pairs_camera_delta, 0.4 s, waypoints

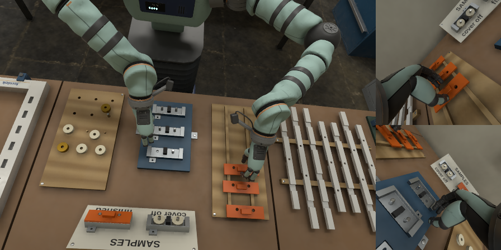R -119 30 660, -12 38 92, 7 93 -37, 16, tips 13 25 105, 20 54 105, 6 53 105. L 169 126 659, -12 43 90, 2 -90 43, 26, tips 12 -20 104, 20 -58 105, 5 -59 106. Camera 677, 11 -43 -90

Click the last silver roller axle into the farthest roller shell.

R: position x=-78 y=-46 z=+13 rotation rx=-4.6 ry=+11.5 rz=+25.5 thumb thumb_x=+0 thumb_y=+1 thumb_z=+0 index index_x=+0 index_y=-1 index_z=+0 middle middle_x=+0 middle_y=+0 middle_z=+0 | L: position x=+0 y=+0 z=+0 grip=+1 thumb thumb_x=+0 thumb_y=+0 thumb_z=+0 index index_x=+0 index_y=+0 index_z=+0 middle middle_x=+0 middle_y=+0 middle_z=+0
